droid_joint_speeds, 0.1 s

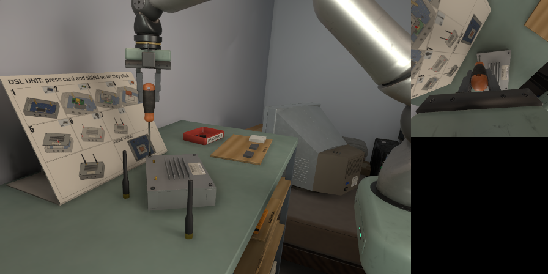R joints -7 40 -4 65 3 76 56, 668 49 216, 0 0 -100, -80 -60 0, 31. Torso joints 475. Base. Camera 228 651 322, 39 -88 -28, -91 -42 4

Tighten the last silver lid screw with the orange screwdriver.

[0.00, 0.00, 0.00, 0.00, 0.00, 0.00, 0.00, 0.80, 0.000, 0.000, 0.000, 0.00]
